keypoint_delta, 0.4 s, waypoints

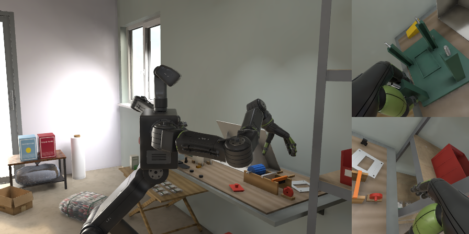R 439 330 1249, 0 100 0, 100 0 2, 96, tips 15 -12 123, 21 106 124, 4 106 125, -13 107 122, -28 104 102. L 86 493 2058, 0 100 -2, -83 -1 -56, 0, tips 16 -39 123, 19 -60 126, 5 -46 119, -10 -40 59, -21 -39 54. Base. Camera 571, 0 14 99, 100 0 0

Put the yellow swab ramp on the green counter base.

R501500502499500499499500499 L498499497503500499503499499t505468482i500523490m500502498r500499498l500499498 B500500500
